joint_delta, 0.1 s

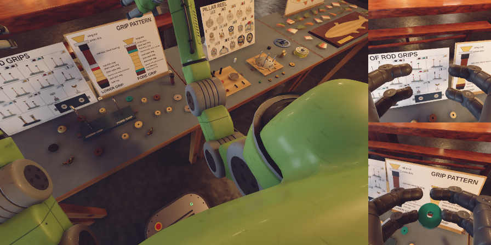R joints 10 28 70 41 55 -100 103, 750 -214 1208, 82 27 -50, 31 -95 0, 8, tips 18 -16 128, 18 8 127, -18 24 130, -18 -23 130. L joints 7 24 84 28 42 -92 106, 752 216 1209, 85 -15 -50, -17 -99 1, 46, tips 18 31 131, 18 -31 131, -18 -31 131, -18 31 131. Torso joints 629. Base. Camera 95 -36 1461, 46 -27 -85, -51 -86 0

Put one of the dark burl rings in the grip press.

R500500501500500499500499t500500500i500499500m500491497r500509496 L503443523530508509484506t500503502i500496503m500497503r500504503 B500500500
